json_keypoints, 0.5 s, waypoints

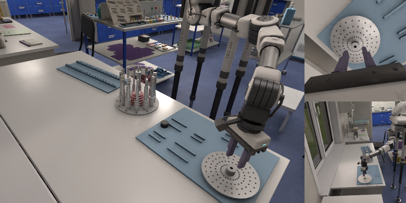R 684 478 82, 0 0 -100, -40 -92 0, 38. Base. Camera 1184 569 529, -64 -56 -53, -69 72 7
{"arm": {"points": [684.7, 477.4, 202.1, 696.0, 504.0, 82.1, 672.9, 451.1, 82.1]}, "base": [0.0, 0.0, 0.000]}

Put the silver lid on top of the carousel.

{"arm": {"points": [683.3, 478.8, 151.0, 694.7, 505.5, 31.0, 671.5, 452.6, 30.9]}, "base": [0.0, -0.1, 0.000]}
